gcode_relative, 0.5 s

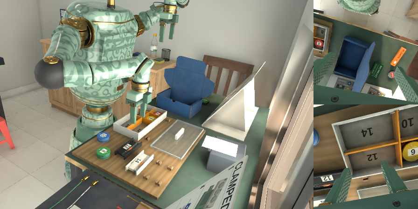R 408 -250 87, 0 0 -100, 6 100 0, 54. L 330 138 336, 0 0 -100, 0 100 0, 110. Camera 765 -920 519, -35 83 -44, 90 43 10

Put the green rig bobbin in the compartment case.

T1 G91 G1 X-14.4 Y-117.0 Z-0.2 A0.3 B0.1 C0.1 S57.5
